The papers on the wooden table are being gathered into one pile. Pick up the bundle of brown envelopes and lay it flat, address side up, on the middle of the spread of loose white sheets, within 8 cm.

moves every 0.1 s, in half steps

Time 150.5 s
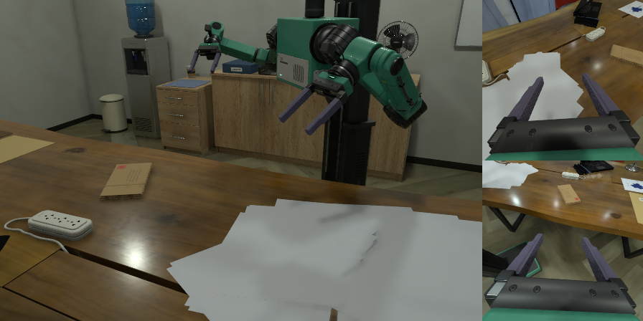C523 R463564632477558422404501529080e541560673 L530566451429558460447493584080e617574512

hold
R500504500 L500506500
R500518500e500518500 L500520500e501518502
R502534499e500536500 L502534499e500536500
R502544499e502544499 L502544499e499544503
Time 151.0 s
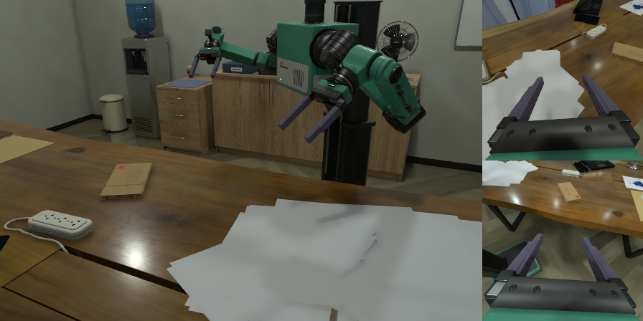C523 R463570632477558422404501529080e542564673 L530571451429558460447494584080e617577512

R500546500e502544499 L500546500e499542505
R500542500e500542500 L500542500e501540502
R502530499e497538502 L502530499e501538490
R502512499 Le500522488
hold
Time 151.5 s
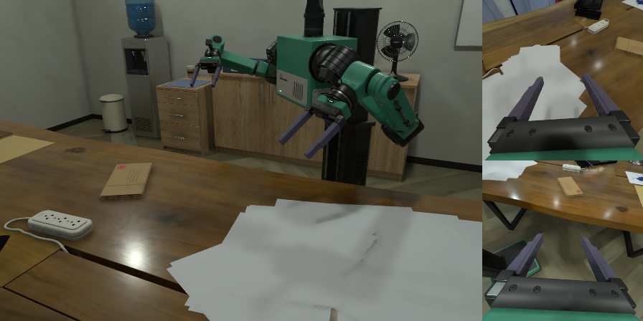C523 R463578632477558422404501529080e541574673 L530579451429558460447494584080e617587511

hold
L500502500
hold
R499502498500500500476 L498502501500500500476
R496506489 L489504502504502502500
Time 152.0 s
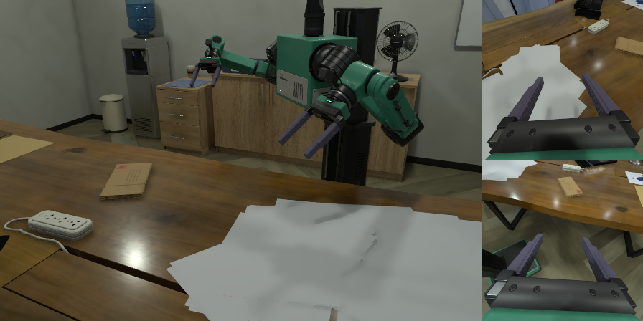C523 R462579632477558422404501529075e541574673 L529580451429558460447493584080e617587512

R492512477500502500500 L477510504507502505500
R484522461500506500500 L459516510513504506500
R478532446500508500500 L443522514518508511500
R472540431500508500500 L425528522522508515500
R468546419500508500500 L415534533526508517500
